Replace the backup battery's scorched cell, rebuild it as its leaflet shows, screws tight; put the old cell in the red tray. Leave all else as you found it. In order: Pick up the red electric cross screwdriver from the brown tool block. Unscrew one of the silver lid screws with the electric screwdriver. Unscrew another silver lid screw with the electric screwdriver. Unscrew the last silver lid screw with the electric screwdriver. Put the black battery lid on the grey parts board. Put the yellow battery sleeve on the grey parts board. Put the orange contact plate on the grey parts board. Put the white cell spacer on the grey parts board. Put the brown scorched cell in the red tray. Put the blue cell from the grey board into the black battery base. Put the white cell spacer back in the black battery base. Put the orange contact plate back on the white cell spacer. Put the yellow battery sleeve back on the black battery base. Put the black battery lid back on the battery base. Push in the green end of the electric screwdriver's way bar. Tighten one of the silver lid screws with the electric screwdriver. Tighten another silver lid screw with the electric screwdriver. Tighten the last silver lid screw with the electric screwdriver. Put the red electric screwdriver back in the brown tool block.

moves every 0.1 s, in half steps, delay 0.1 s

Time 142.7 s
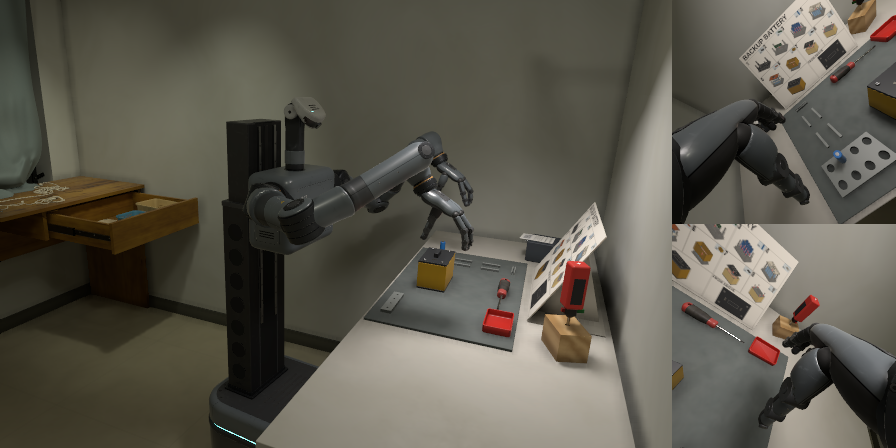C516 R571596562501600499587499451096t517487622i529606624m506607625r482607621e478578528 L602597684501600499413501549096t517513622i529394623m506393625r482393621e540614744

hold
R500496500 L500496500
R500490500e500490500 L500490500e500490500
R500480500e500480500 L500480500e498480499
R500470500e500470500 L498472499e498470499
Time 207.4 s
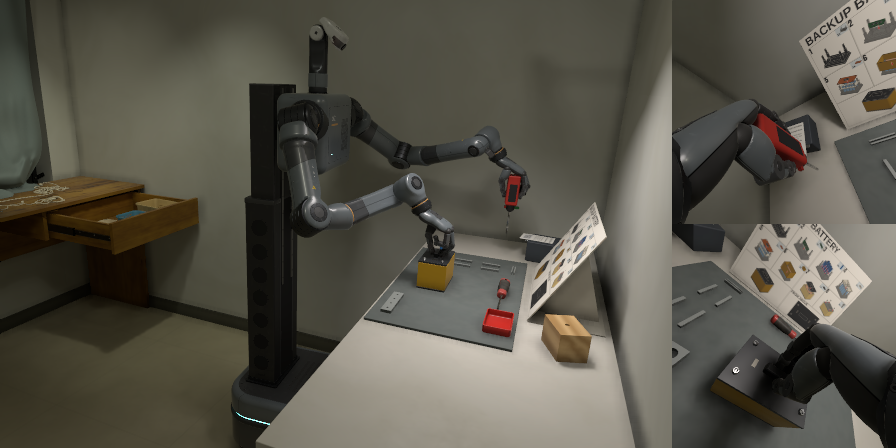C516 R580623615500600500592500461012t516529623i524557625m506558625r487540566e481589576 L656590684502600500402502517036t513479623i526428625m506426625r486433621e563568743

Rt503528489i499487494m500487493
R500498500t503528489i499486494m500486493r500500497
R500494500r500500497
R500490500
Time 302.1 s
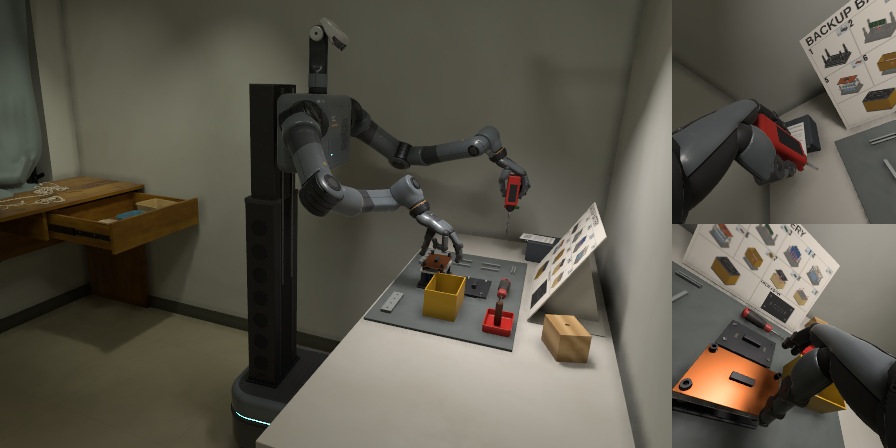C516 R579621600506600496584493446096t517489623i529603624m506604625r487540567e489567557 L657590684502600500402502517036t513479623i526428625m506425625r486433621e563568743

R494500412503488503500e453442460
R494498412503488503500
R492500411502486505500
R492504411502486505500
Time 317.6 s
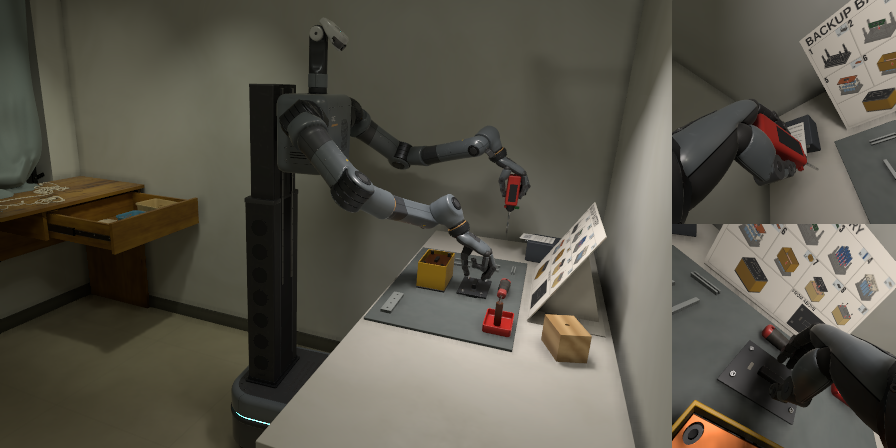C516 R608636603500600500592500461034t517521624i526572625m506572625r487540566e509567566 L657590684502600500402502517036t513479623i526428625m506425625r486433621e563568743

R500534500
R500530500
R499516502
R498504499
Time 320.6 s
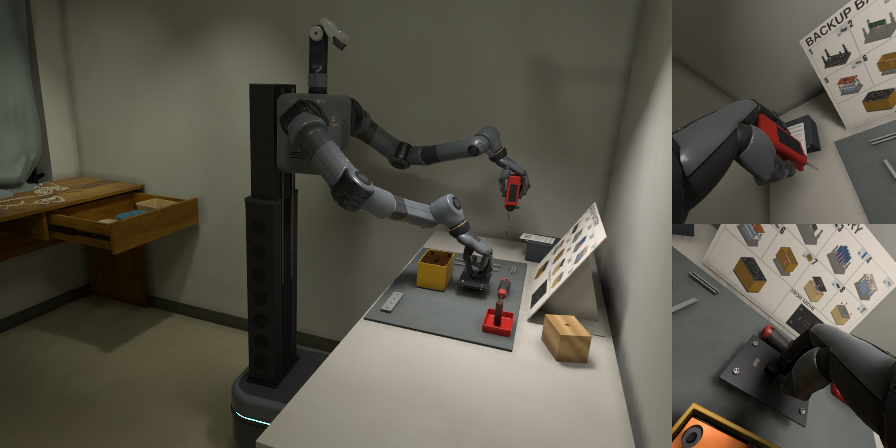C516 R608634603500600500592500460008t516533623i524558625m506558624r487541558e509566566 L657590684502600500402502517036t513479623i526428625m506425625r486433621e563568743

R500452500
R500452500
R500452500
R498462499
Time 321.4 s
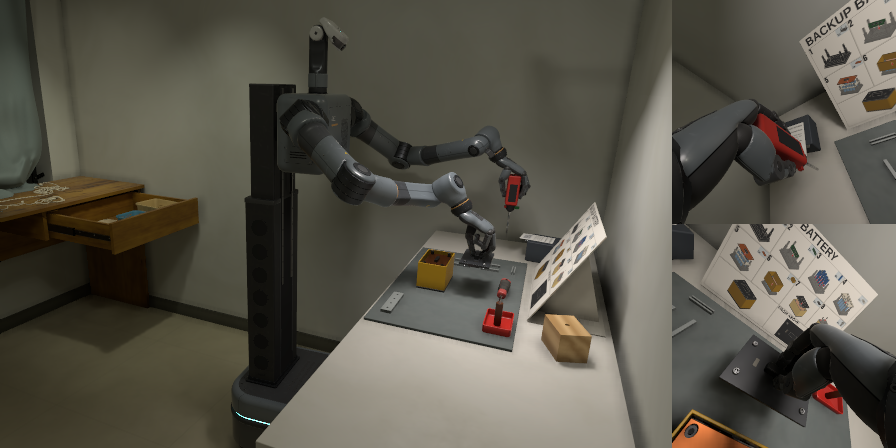C516 R608619603500600500592500460008t516533623i524558625m506558624r487542557e509561562 L657590684502600500402502517036t513479623i526428625m506425625r486433621e563568743

hold
R459492518t505527488r500501499e482498486
R420484535e463500475
R403482540500502500500e456504476
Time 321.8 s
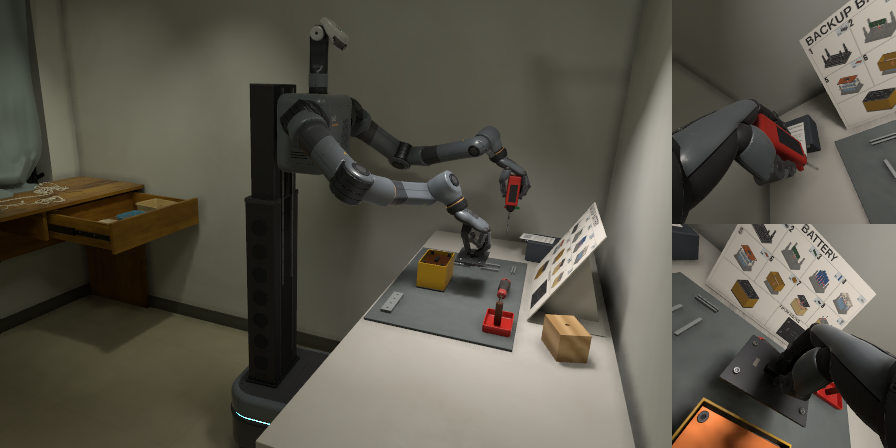C516 R602618606500600500592500461008t517534623i524558625m506558624r486543557e507561561 L657590684502600500402502517036t513479623i526428625m506425625r486433621e563568743

R405486540e460506482
R417494536e466508487
R435504528e472512494
R464516514e484510498
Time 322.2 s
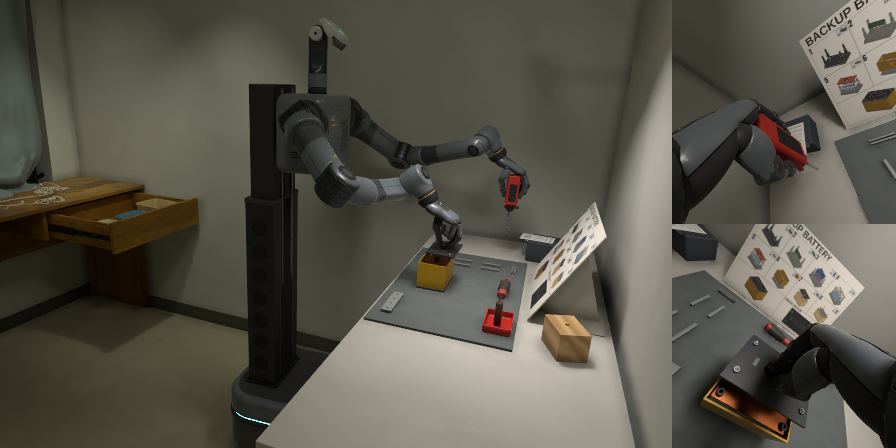C516 R583616614501600500592499460008t517534623i524558625m506558624r486543556e498562557 L656590684502600500402502517036t513479623i526428625m506425625r486433621e563568743

R487524506e493508502
R497516501e499504502
R500506500
hold
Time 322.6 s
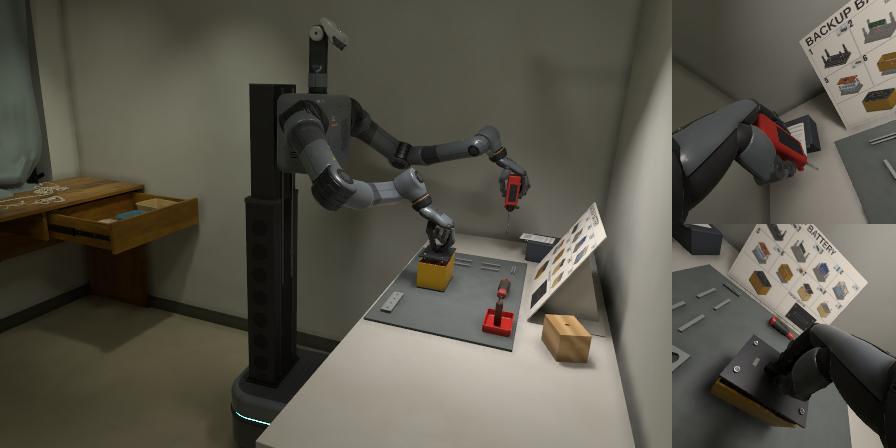C516 R580619615500600500592500460008t517534623i524558625m506558624r486543556e496564557 L657590684502600500402502517036t513479623i526428625m506425625r486433621e563568743

hold
hold
R496500500501500498500
R493500502498496495500
R495502502498494495500
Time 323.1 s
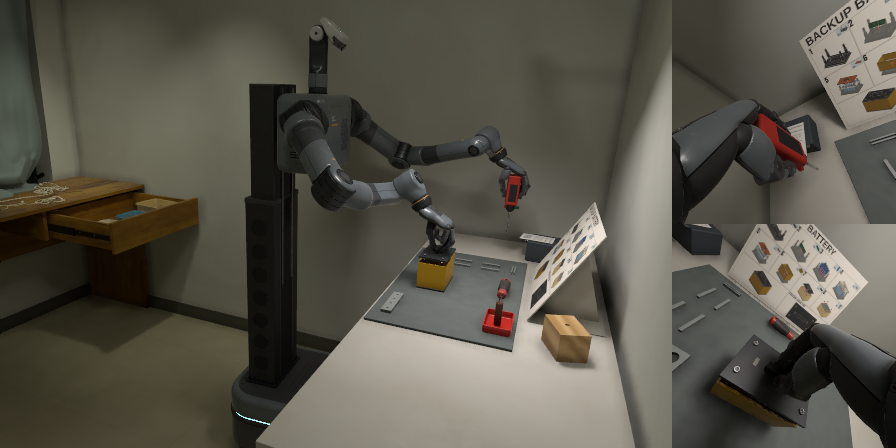C516 R580620615500600500592500460008t517534623i524558625m506558624r486543556e496564557 L657590684502600500402502517036t513479623i526428625m506425625r486433621e563568743

R497506503
R498508499501500498500
R500510500
R500510500
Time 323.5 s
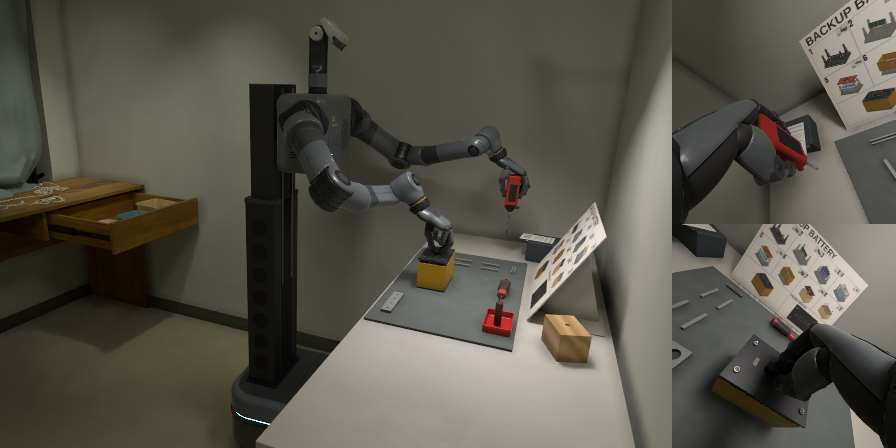C516 R580621615503600500593497462008t517534623i524558625m506558624r486543556e495565557 L657590684502600500402502517036t513479623i526428625m506425625r486433621e563568743

R497508501
R497506501
hold
R498498499
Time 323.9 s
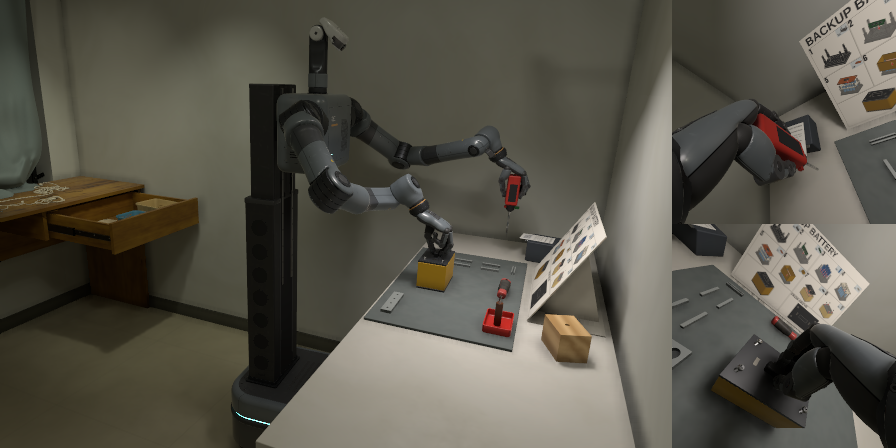C516 R580623615503600500592497462008t517534623i524558625m506558624r486543556e495565557 L657590684502600500402502517036t513479623i526428625m506425625r486433621e563568743

hold
hold
hold
hold
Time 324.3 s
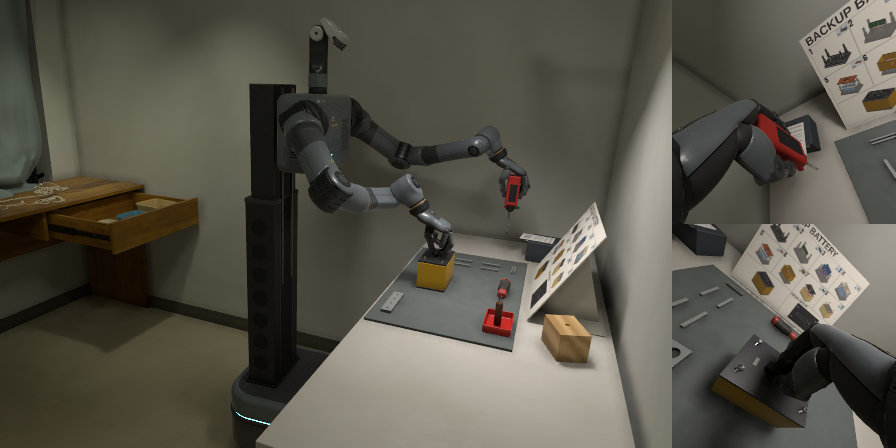C516 R580623615503600500592497462008t517534623i524558625m506558624r486543556e494565557 L657590684502600500402502517036t513479623i526428625m506425625r486433621e563568743

hold
hold
hold
hold
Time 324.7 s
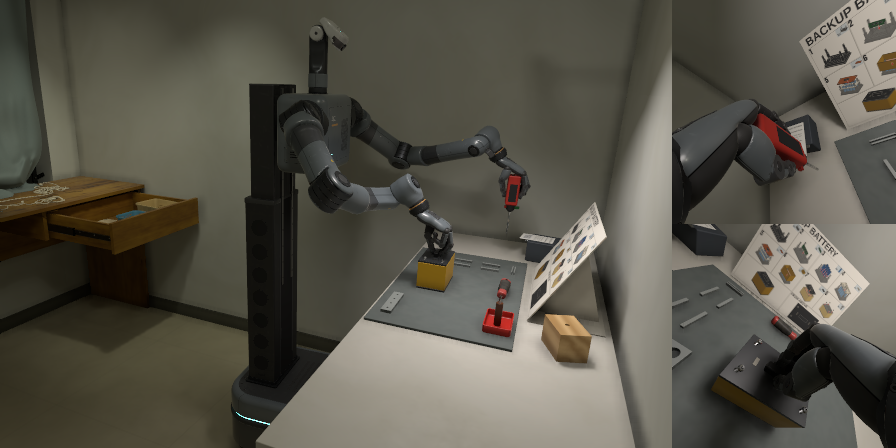C516 R580623615503600500592497462008t517534623i524558625m506558624r486543556e494565557 L657590684502600500402502517036t513479623i526428625m506425625r486433621e563568743

hold
R501498498
R501500496
hold
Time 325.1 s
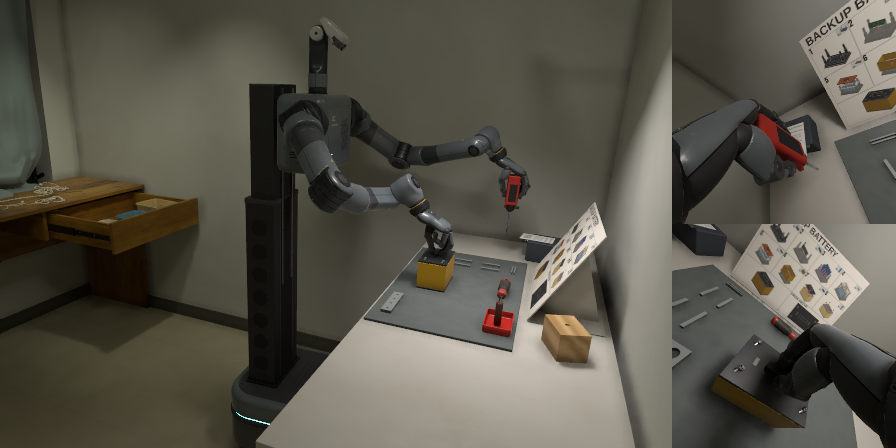C516 R580623615503600500592497462008t517534623i524558625m506558624r486543556e494565557 L657590684502600500402502517036t513479623i526428625m506425625r486433621e563568743

R501498498
hold
R500500500
R499500502
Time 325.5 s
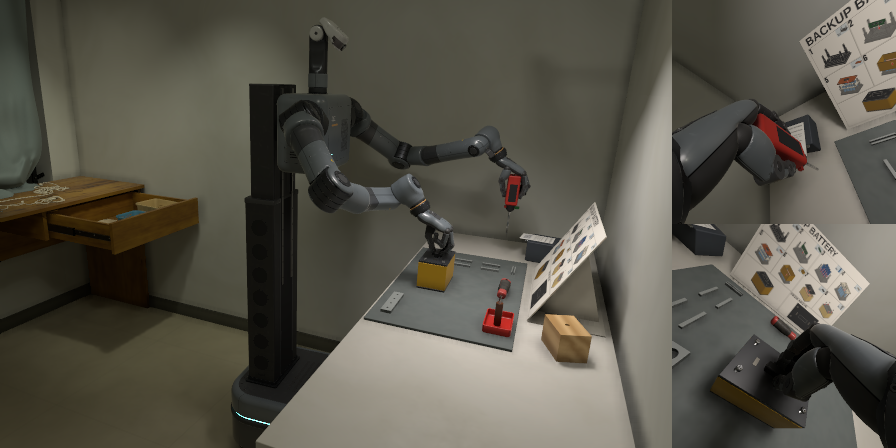C516 R580623615503600500592497462008t517534623i524558625m506558624r486543556e494565557 L657590684502600500402502517036t513479623i526428625m506425625r486433621e563568743

hold
R497498501
hold
hold
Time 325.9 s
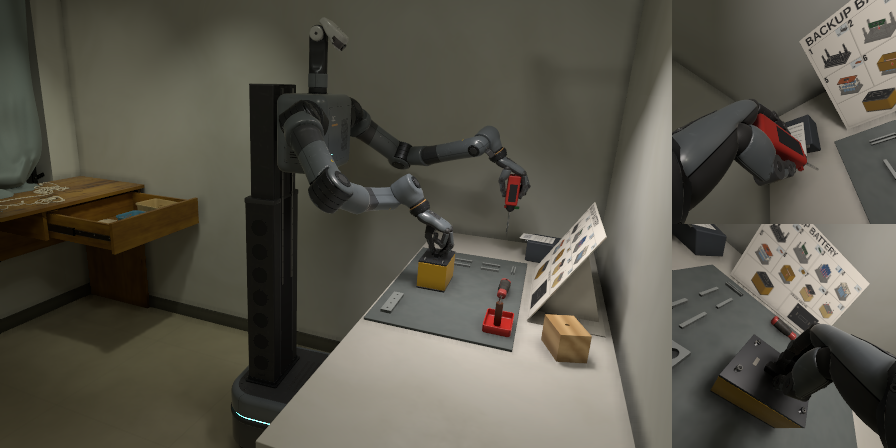C516 R580623615503600500592497462008t517534623i524558625m506558624r486543556e494565557 L657590684502600500402502517036t513479623i526428625m506425625r486433621e563568743

hold
hold
hold
hold
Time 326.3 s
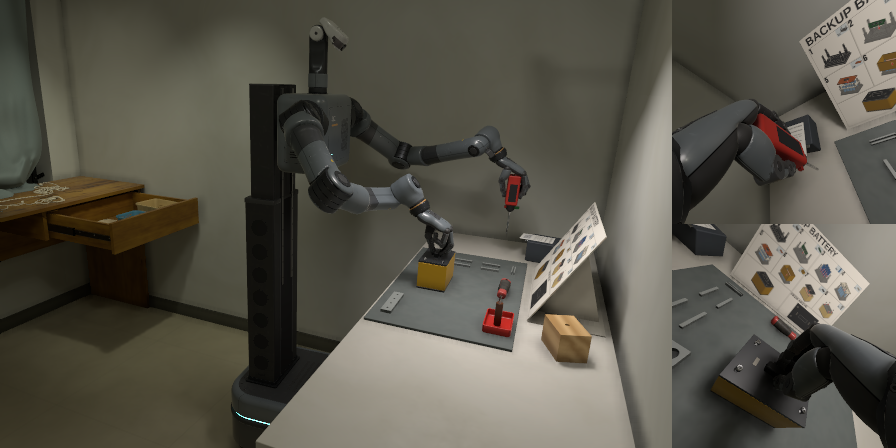C516 R580623615503600500592497462008t517534623i524558625m506558624r486543556e494565557 L657590684502600500402502517036t513479623i526428625m506425625r486433621e563568743

R499500502
R499500504
hold
hold
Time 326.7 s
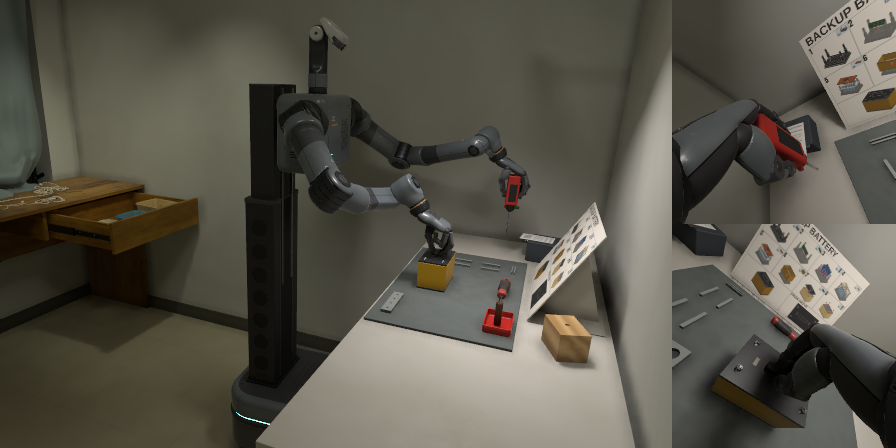C516 R580623615503600500592497462008t517534623i524558625m506558624r486543556e495565557 L657590684502600500402502517036t513479623i526428625m506425625r486433621e563568743

R497498501
hold
hold
R500500500
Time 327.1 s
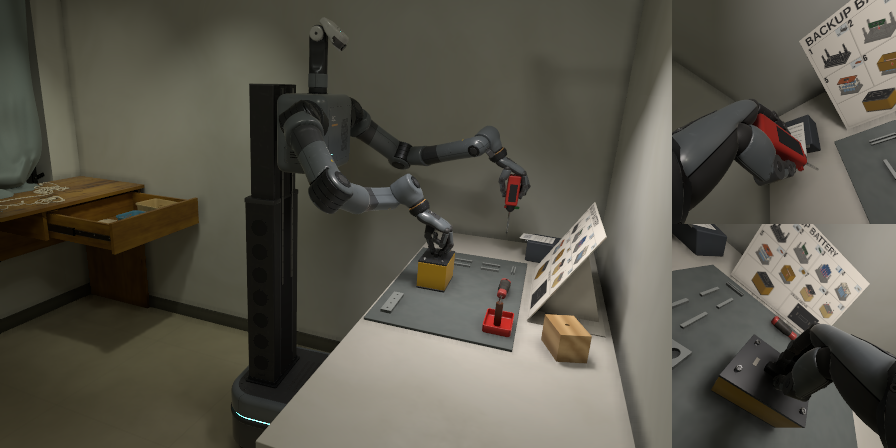C516 R580623615503600500592497462008t517534623i524558625m506558624r486543556e494565557 L657590684502600500402502517036t513479623i526428625m506425625r486433621e563568743

R501500498
hold
hold
hold
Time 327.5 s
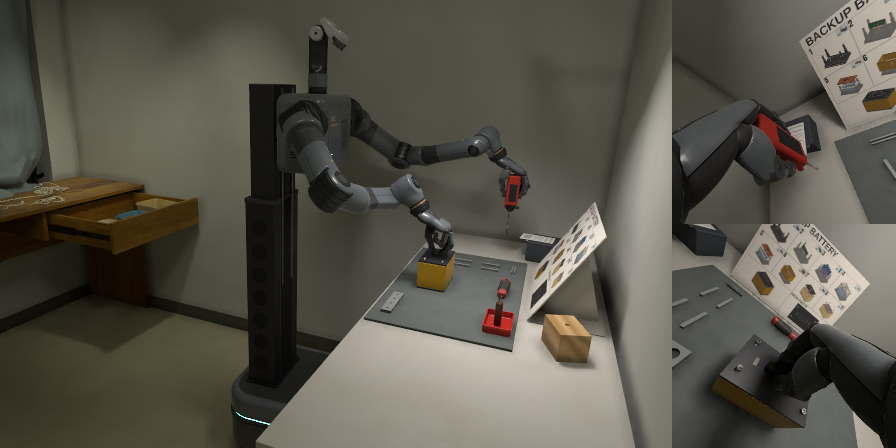C516 R580623615503600500593497462008t517534623i524558625m506558624r486543556e495565557 L657590684502600500402502517036t513479623i526428625m506425625r486433621e563568743

R498498499
hold
hold
hold
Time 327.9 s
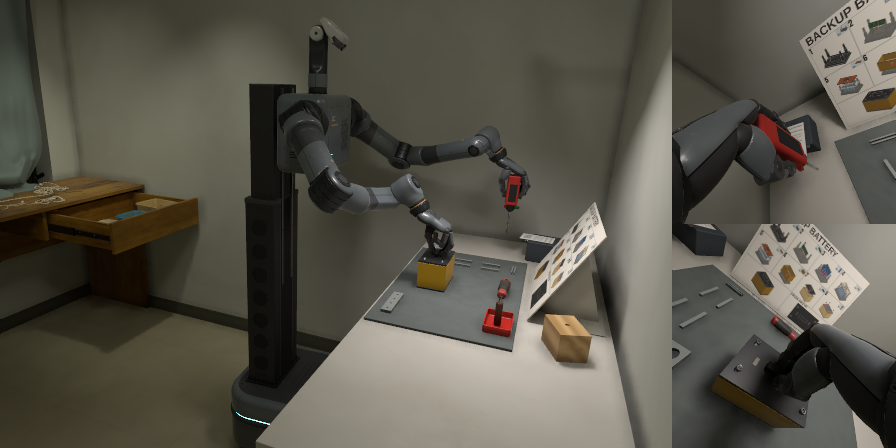C516 R580623615503600500592497462008t517534623i524558625m506558624r486543556e494565557 L657590684502600500402502517036t513479623i526428625m506425625r486433621e563568743

hold
R501500498
R500500496
hold
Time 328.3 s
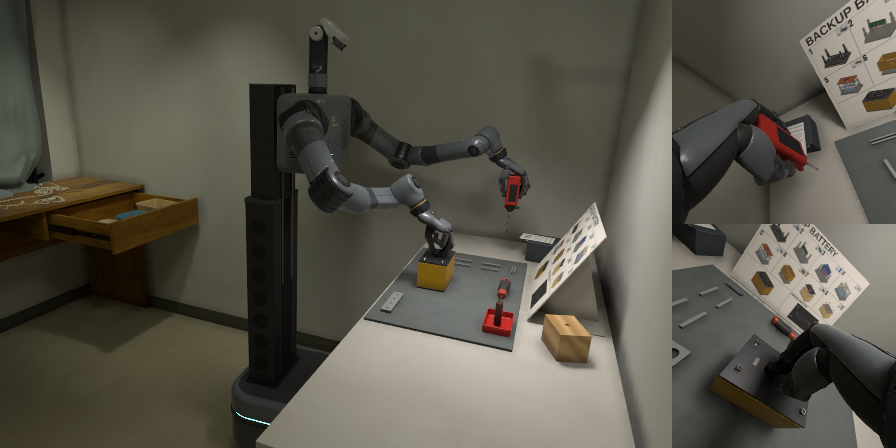C516 R580623615503600500592497462008t517533623i524558625m506558624r486543556e494565557 L657590684502600500402502517036t513479623i526428625m506425625r486433621e563568743

R499498497500502500500
hold
R500500500
R499500504500498500500
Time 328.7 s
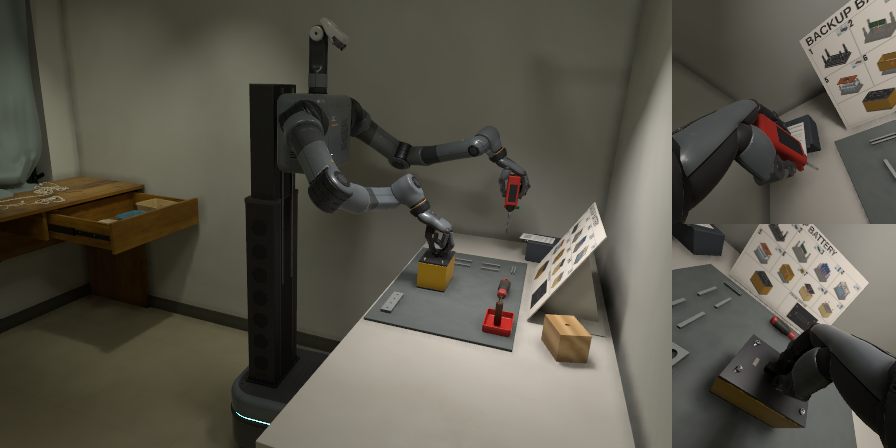C516 R580623615503600500592497461008t517533623i524558625m506558624r486543556e494565557 L657590684502600500402502517036t513479623i526428625m506425625r486433621e563568743

R498498506
R498498506t504526490i499483493m500488495
R499500504500498500500
hold
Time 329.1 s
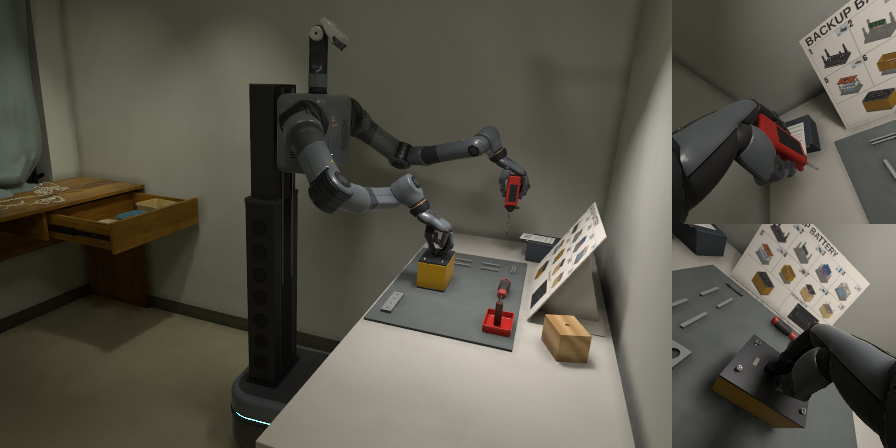C516 R580623615503600500593497462008t517533623i524558625m506558625r486543556e494566557 L657590684502600500402502517036t513479623i526428625m506425625r486433621e563568743

hold
R498500499
R499500497500502500500
hold
hold
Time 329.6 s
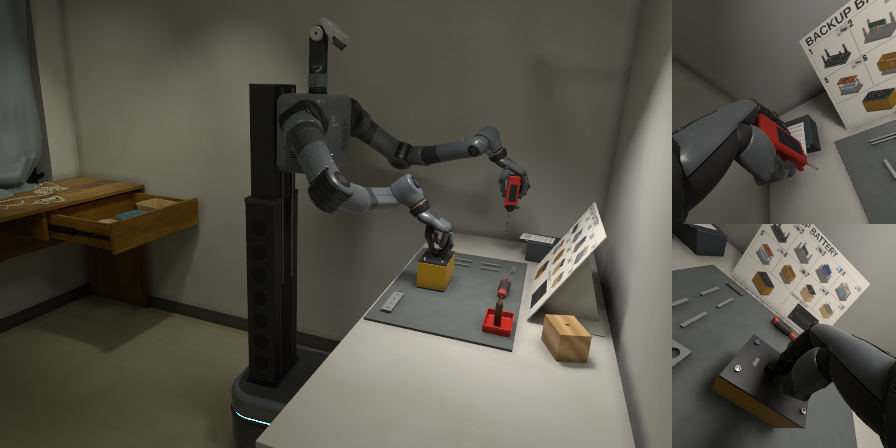C516 R580623615503600500593497462008t517533623i524558625m506558625r486543556e494565557 L657590684502600500402502517036t513479623i526428625m506425625r486433621e563568743

hold
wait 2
Rt502514496i499491497m500494498 L459488489500502500500
Rt500499500i500499500m500499500 L419478477500504500500
Ri500501500m500501500 L403474473500506500500
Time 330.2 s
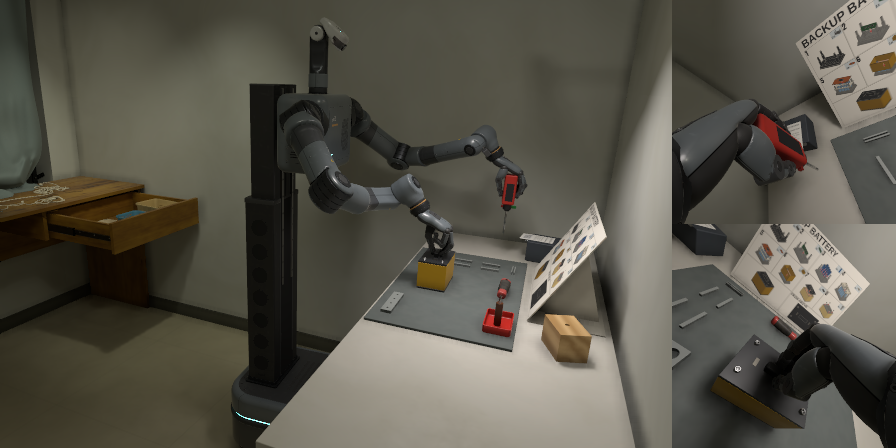C516 R580623615503600500593497462009t517532623i524558625m506558625r486543556e494566557 L651589682502600500402502519036t513479623i526428625m506425625r486433621e562569744

R498500499t500499500i500502500m500502500 L403474473500506500500
Rt500499500i500502500m500502500 L405476474499504502500
R500498500t500498500i500503500m500503500 L406476472499504502500
Rt500492500i501509500m500509500r500499504 L406476472499506502500
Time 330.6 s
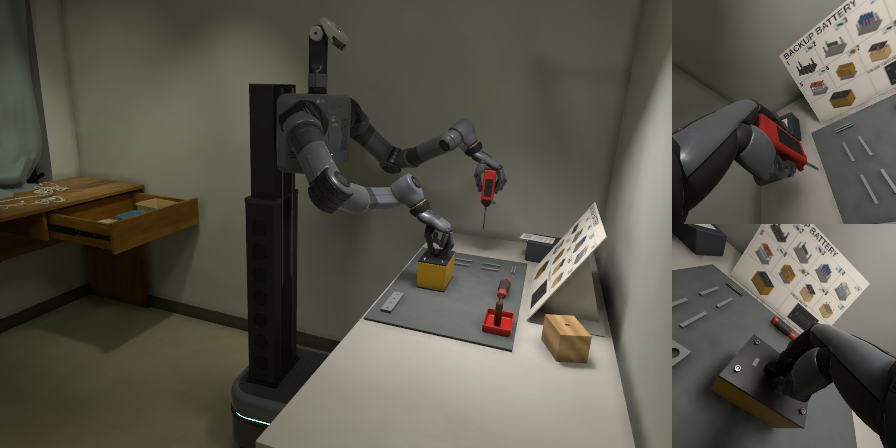C516 R580623615503600500593497462013t517530624i525560625m506560625r486543556e494566557 L630584677503600500402503522036t513479623i526428625m506425625r486433621e555574748

R498496499t500486499i501513499m500513499r500497506 L406476472499508502500
R498486499t500484500i502516500m500517500r500498507 L410478461499510502500e495508496
R494470498t500483500i502517500m500517500r500499506 L415482448501514503500e506504485
R478446491t500483500i502518500m500518500r500500504 L429488434501520503500
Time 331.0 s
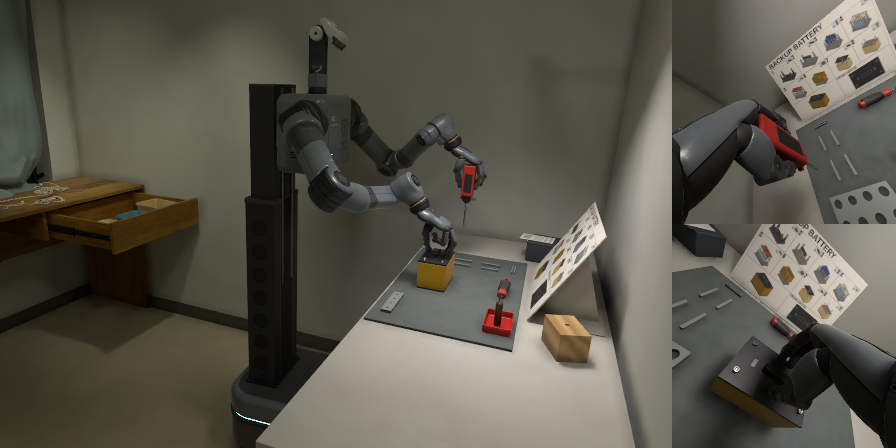C516 R580621615503600500592497462038t517518623i526573625m506573625r487540562e494565557 L612580670503600499404503527036t513479623i526428625m506425625r486433621e552577749

R461432485503500499500t500483500i502518500m500518500r500500503 L439492420500524500500
R469444486515502495500t500485500i501516500m500516500e458464469 L441494415500528500500
R484462492526502493500t500491500 L443494416499528502500
R493470495530502490500 L446496417499526502500
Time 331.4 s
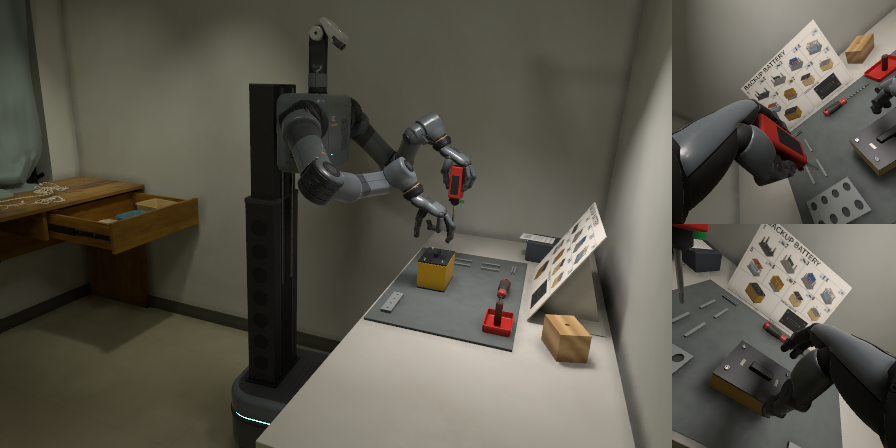C516 R574608613506600507592497461086t517495624i528598625m506597625r487540566e488559552 L597578652502600499411503546036t513479623i526428625m506425625r486433621e555577741

R496474499532502489500 L446496417500528500500
R498474499532502489500 L445494416500528500500
R498472499532504489500 L448494424497524501500
R498472499532504489500 L467496453497516501500
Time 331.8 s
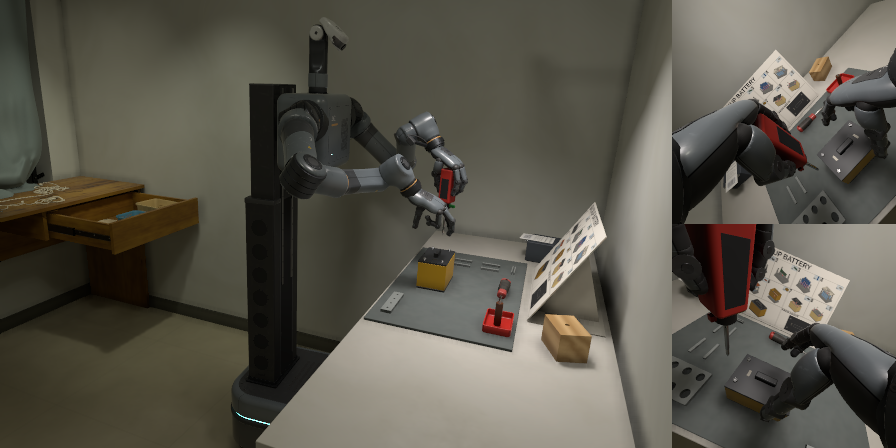C516 R573602613514594530591499460090t517493624i528600625m506600625r487540566e478554548 L585578633502600499422502563036t513479623i526428625m506425625r486433621e559577729

R498474499532502489500 L489496485
R499474502532502489500
R499474502532504489500e464482494
R498474499532504489500e465484497
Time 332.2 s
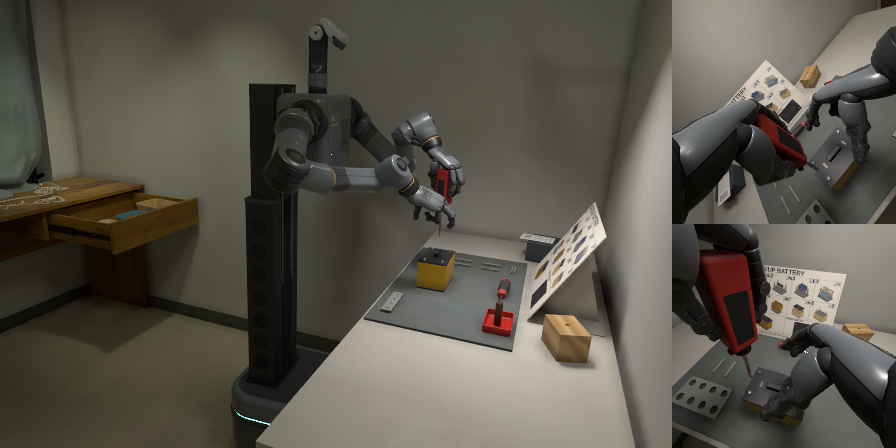C516 R573596614522583552591502458090t517493624i528600625m506600625r487540566e468551546 L582578629501600498425502567036t513479623i526428625m506425625r486433621e560577724

R498474499532502489500
R498476499532502489500
R497476501532504489500
R499476502532504489500
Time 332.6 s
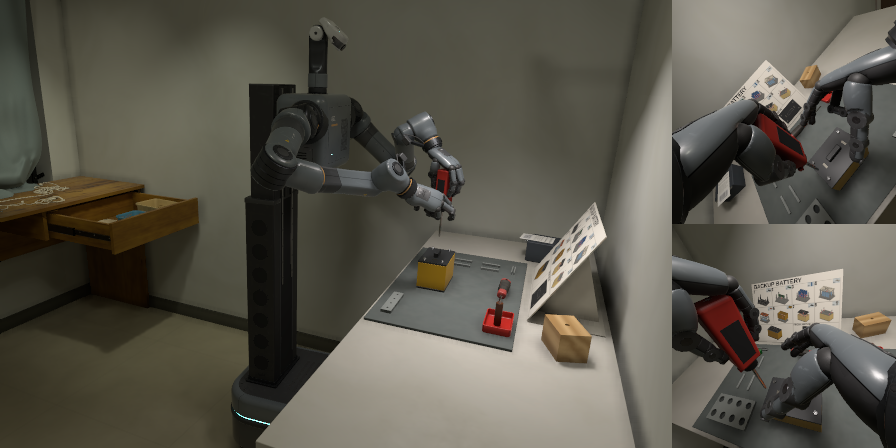C516 R573590615528568568590505457090t517493624i528600625m506600625r487540566e460549546 L582578629501600498425502567036t513479623i526428625m506425625r486433621e560577725

R499478502530502490500
R500486500519502495500
hold
hold
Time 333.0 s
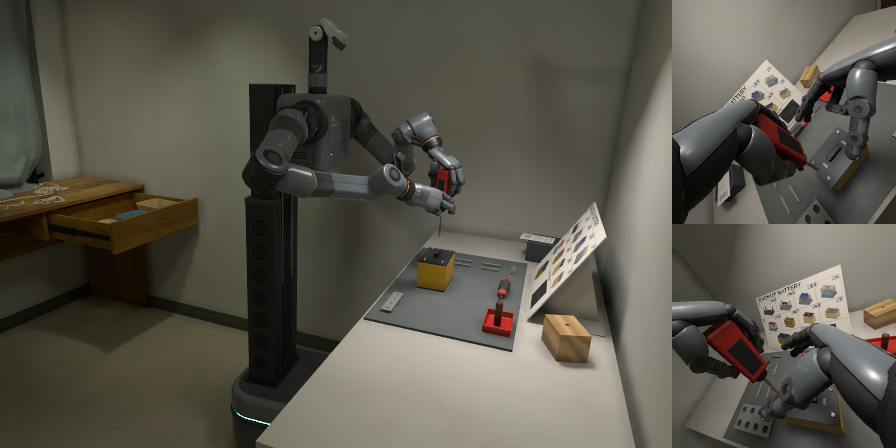C516 R573585615533551580590508457090t517493624i528600625m506600625r487540566e455552548 L582578629501600498425502567036t513479623i526428625m506425625r486433621e560577725

R499500502501500498500
hold
hold
hold
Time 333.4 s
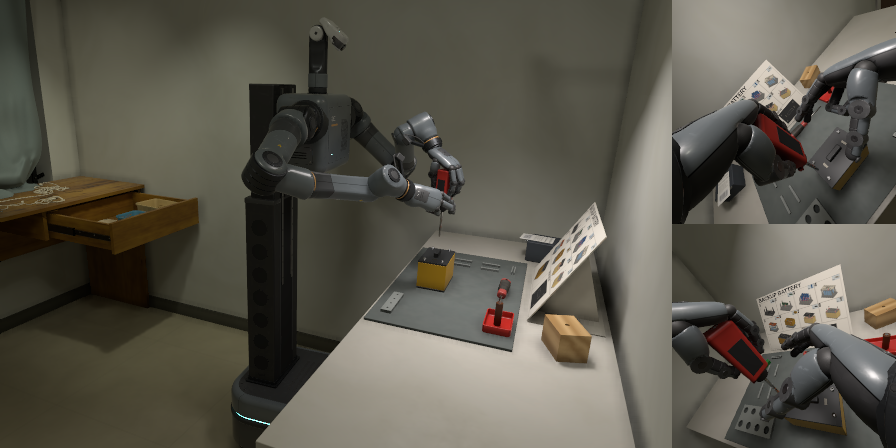C516 R573585615534550580590508457090t517493624i528600625m506600625r487540566e454553548 L582578629501600498425502567036t513479623i526428625m506425625r486433621e560577725

R507510520
R516522543
R517526550
R514524546
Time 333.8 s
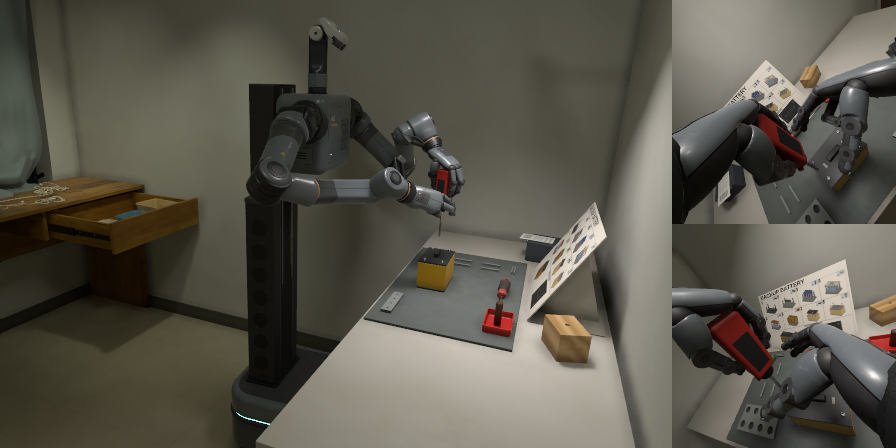C516 R575589621534550580590508457090t517493624i528600625m506600625r487540566e457559550 L582578629501600498425502567036t513479623i526428625m506425625r486433621e560577725

R504514534
R493504519
R489500513
R489498513i500498500
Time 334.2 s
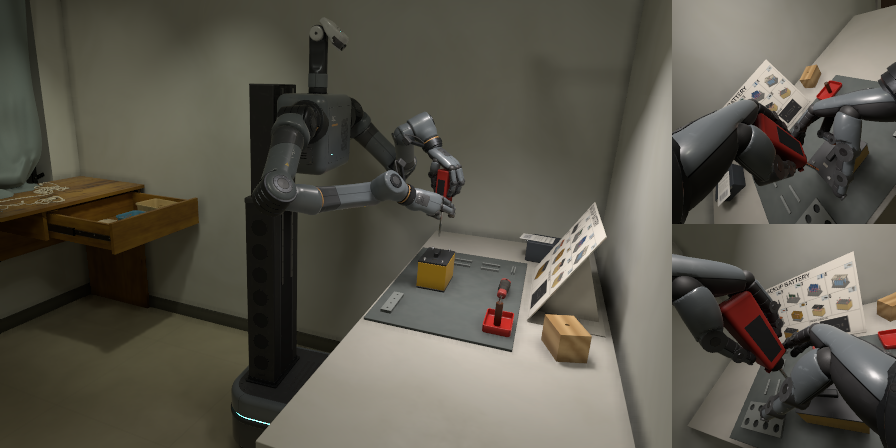C516 R576591627534550580590508457091t517493624i529603624m506600625r487540566e459568555 L582578629501600498425502567036t513479623i526428625m506426625r486433621e560577725

R488498515i500496500
R488500515i499495501
R492500510e501498498
R497498503i499495501e504492495
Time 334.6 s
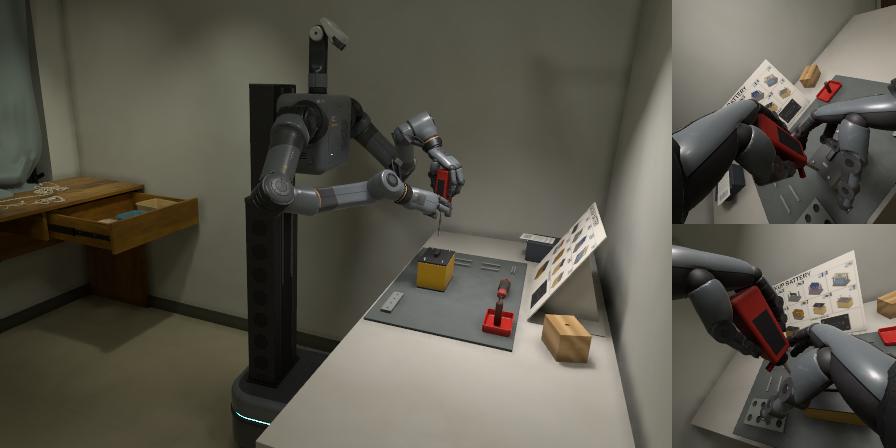C516 R574591630534550580590508457092t517494624i529604623m506600625r487540566e458569556 L582578629501600498425502567036t512479623i526428625m506426625r486433621e560577724

R509498488i499493502
R515496472i499492502
R502480445i499494501 Lt507468490m500513496
R484464430i500501500
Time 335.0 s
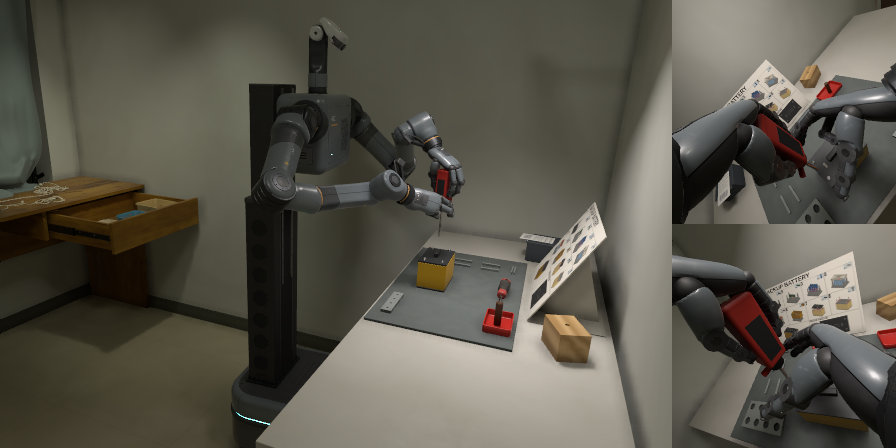C516 R576590625534550580590508457088t517494624i528597625m506600625r487540566e459567554 L582578629501600498425502567036t513479623i526428625m506426625r486433621e560577724

R484472453 L498498499501500498500
R493488484
L499498502
R502500501
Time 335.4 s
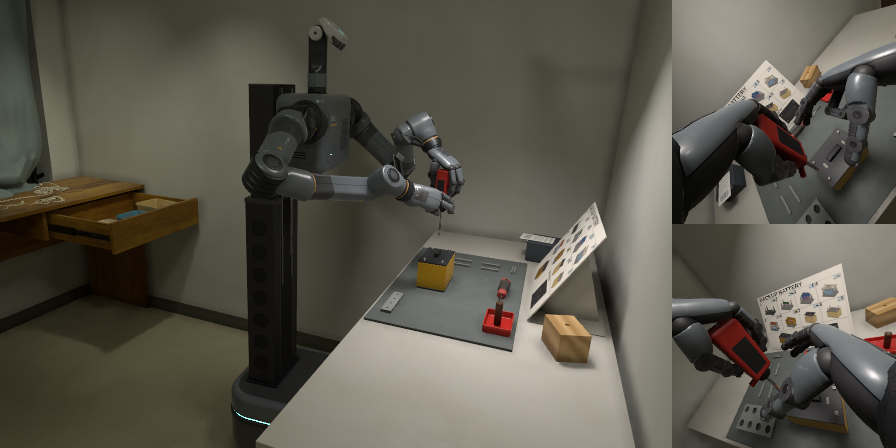C516 R573586617534550580590508457090t517493624i528599625m506600625r487540566e455555549 L582578629502600499425502567036t513479623i526428625m506426625r486433621e560577724

hold
hold
hold
R493512506484502502500t500495499i501506499m500506500
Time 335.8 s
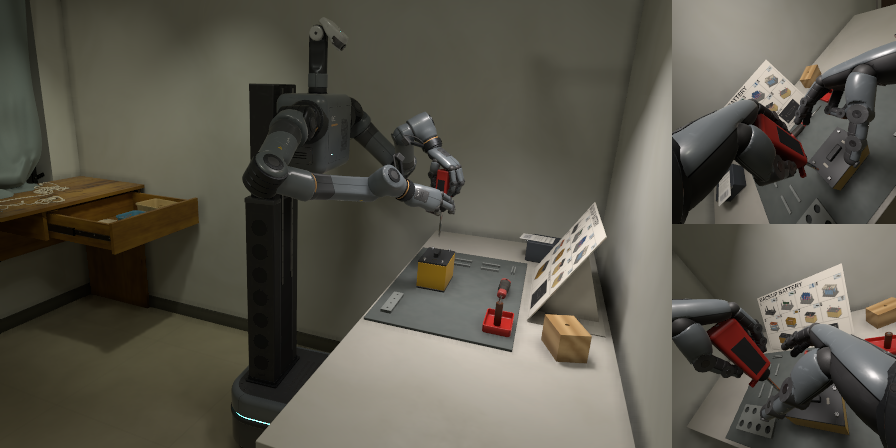C516 R573586617534550580590508457090t517493624i528599625m506600625r487540566e455555549 L582578629502600499425502567036t513479623i526428625m506426625r486433621e560577725

R487526510469502503500t500494498i501507498m500507499 L499498502
R484530513464502503500 L491502507
R484530513464502503500t500497499 L481506510500502500500
R484528513464502503500m500501500e520516504 L484504507
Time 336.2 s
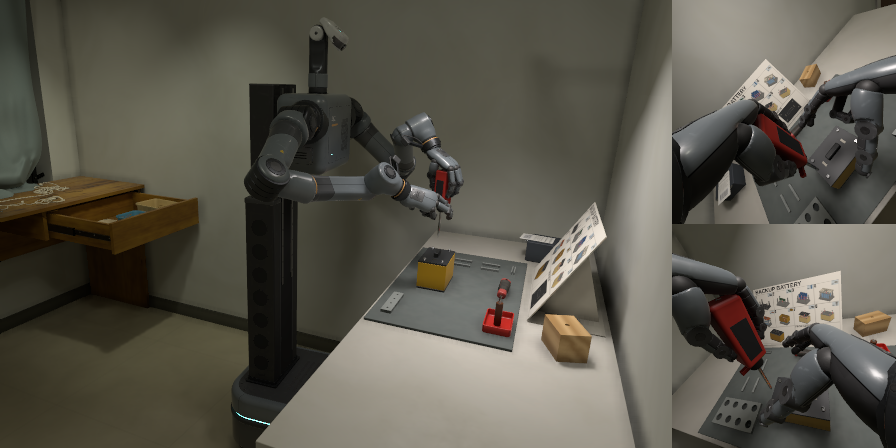C516 R571592618534567566589500455096t517488622i529606623m506606624r487540566e456557550 L581579630502600499425502567036t513479623i526428625m506426625r486433621e560577725

R484530513464502503500 L494500504
R487530512464502503500
R487532512464502505500
R486532514464502505500
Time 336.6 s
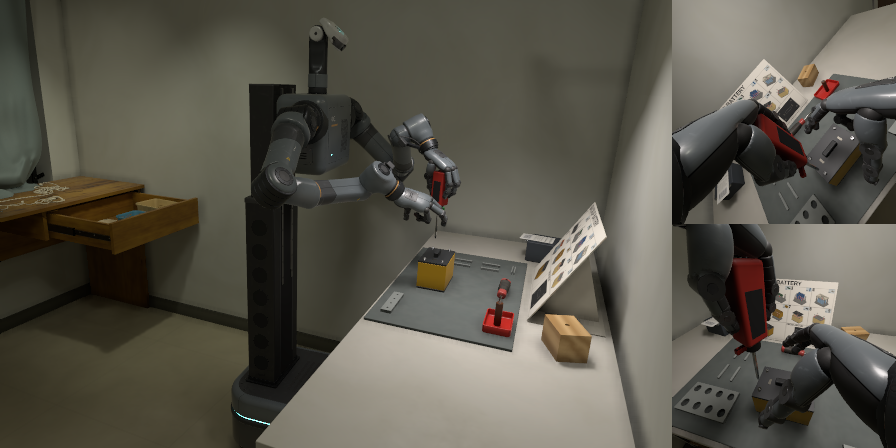C516 R568599620533583545588490454096t517487622i529606623m506607624r487540566e460562551 L579579631502600499426502567036t513479623i526428625m506426625r486433621e559578726

R485532516464502503500
R485532516464502503500
R486532514464502503500e533532521 Lt505468490
R484534513466502504500e534530524
